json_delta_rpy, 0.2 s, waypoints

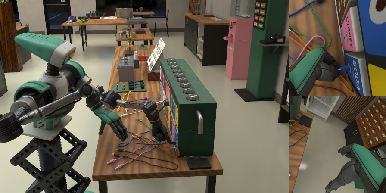R 470 -329 264, 1 0 -100, 99 -17 1, 96, tips 15 -12 123, 21 106 124, 4 106 125, -13 107 122, -28 104 102. L 683 5 62, 65 -40 -65, 29 -66 70, 0, tips 11 -41 124, 16 -57 127, 6 -45 63, -10 -43 56, -22 -42 51. Base. Camera 823 -1428 875, -18 92 -36, 98 18 -2

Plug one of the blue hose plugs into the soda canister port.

{"right": {"position": {"x": 2.6, "y": 1.0, "z": -1.2}, "rotation": {"roll": -0.1, "pitch": 0.2, "yaw": 0.0}}, "left": {"position": {"x": 1.2, "y": 1.0, "z": 0.8}, "rotation": {"roll": -0.3, "pitch": -0.4, "yaw": 0.0}, "thumb": {"thumb_x": 6.5, "thumb_y": -15.0, "thumb_z": -7.0}, "index": {"index_x": 4.5, "index_y": 22.0, "index_z": -9.5}, "middle": {"middle_x": 0.0, "middle_y": 1.0, "middle_z": 2.0}, "ring": {"ring_x": 0.0, "ring_y": 0.5, "ring_z": 2.5}, "little": {"little_x": 0.7, "little_y": 0.5, "little_z": 1.5}}, "base": {"forward": 0.0, "left": -0.1, "turn_left": 0.0}}
